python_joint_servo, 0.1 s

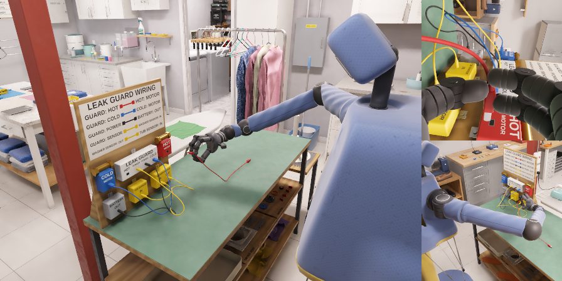R joints 86 61 -111 100 10 41 76, 801 -173 214, 15 98 -11, 2 11 99, 1, tips 0 -15 159, 15 5 159, -15 12 159. Torso joints 693. Base. Camera -22 801 843, 54 -74 -40, -81 -58 -2
arm.servo_j([1.508, 1.070, -1.942, 1.754, 0.167, 0.722, 1.322])
arm.gripper.move(0.001)
arm.move_thumb(0.000, -0.015, 0.159)
arm.move_index(0.015, 0.005, 0.159)
arm.move_middle(-0.015, 0.012, 0.159)
torso.move(0.693)
base.move(0.000, 0.000, 0.000)

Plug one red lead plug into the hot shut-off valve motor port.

arm.servo_j([1.384, 0.985, -1.844, 1.658, 0.316, 0.852, 1.397])
arm.gripper.move(0.000)
arm.move_thumb(0.000, 0.011, 0.139)
arm.move_index(0.015, -0.017, 0.145)
arm.move_middle(-0.015, -0.009, 0.147)
